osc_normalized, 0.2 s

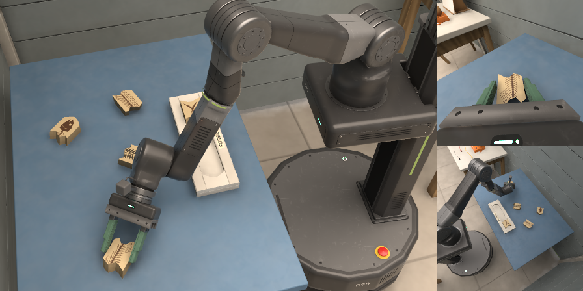R 718 352 29, 44 70 -56, 85 -53 0, 59. Base. Camera 604 971 1112, -11 -63 -77, -99 17 1

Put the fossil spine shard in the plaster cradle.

[0.002, -0.001, -0.001, -0.001, 0.002, 0.008, -0.08, 0.000, 0.000, 0.000]
